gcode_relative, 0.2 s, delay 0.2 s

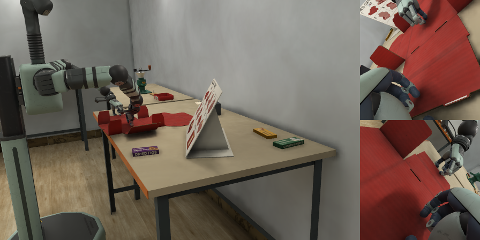R 485 33 3, 0 17 -99, 0 99 17, 19, tips 14 17 90, 14 61 91, 5 37 63, -9 34 56. L 491 293 1, 7 -15 -99, -41 89 -17, 19, tips 14 -17 90, 14 -61 91, 5 -36 63, -8 -34 56. Base. Camera -33 -1718 470, 42 87 -25, 90 -44 -5

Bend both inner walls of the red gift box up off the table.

T1 G91 G1 X0.0 Y0.0 Z0.0 A0.0 B0.0 C0.0 S21.8
T2 G91 G1 X-0.5 Y-3.8 Z0.6 A0.0 B0.0 C0.0 S19.4
